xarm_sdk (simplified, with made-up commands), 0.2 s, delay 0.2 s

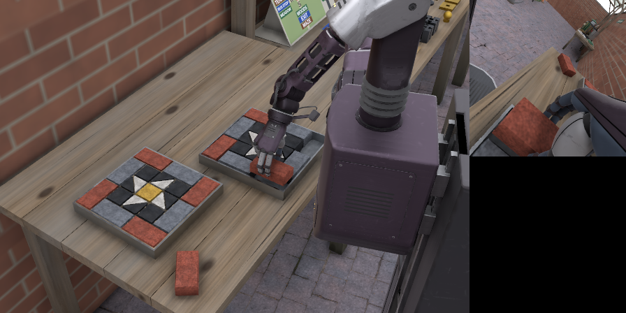R 265 -359 74, 0 0 -100, 33 95 -1, 45, tips 13 10 104, 20 68 105, 5 68 105, -9 35 47, -18 35 43. Base. Camera 94 675 1002, 19 -73 -65, -97 -25 0
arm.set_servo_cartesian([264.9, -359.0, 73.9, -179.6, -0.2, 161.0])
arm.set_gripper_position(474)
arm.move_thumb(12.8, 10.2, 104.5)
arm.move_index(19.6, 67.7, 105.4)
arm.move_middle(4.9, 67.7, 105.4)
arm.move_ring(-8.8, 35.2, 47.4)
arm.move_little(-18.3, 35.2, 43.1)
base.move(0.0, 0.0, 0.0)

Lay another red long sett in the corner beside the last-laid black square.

arm.set_servo_cartesian([264.2, -358.7, 56.0, -180.0, 0.2, 161.5])
arm.set_gripper_position(318)
arm.move_thumb(13.8, 28.5, 101.6)
arm.move_index(18.9, 57.8, 104.3)
arm.move_middle(4.5, 57.8, 103.3)
arm.move_ring(-8.5, 34.9, 47.6)
arm.move_little(-17.8, 34.8, 43.1)
